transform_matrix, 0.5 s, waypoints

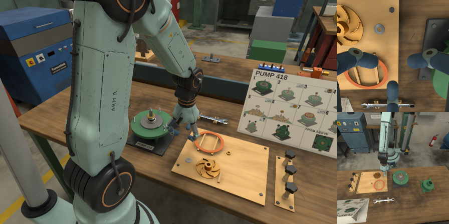R 326 -71 112, 0 1 -100, 51 86 1, 44, tips 0 -30 132, 26 15 132, -26 15 133. Base. Camera -199 -261 653, 71 35 -61, 43 -90 -2
matrix: -0.860 0.510 0.003 0.326 0.510 0.860 0.007 -0.071 0.001 0.007 -1.000 0.112; gripper: 0.044; thumb: 0.000 -0.030 0.132; index: 0.026 0.015 0.132; middle: -0.026 0.015 0.133
base: 0.000 0.000 0.000

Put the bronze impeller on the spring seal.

matrix: -0.852 0.523 0.008 0.297 0.523 0.852 -0.001 -0.187 -0.007 0.003 -1.000 0.038; middle: -0.026 0.015 0.132
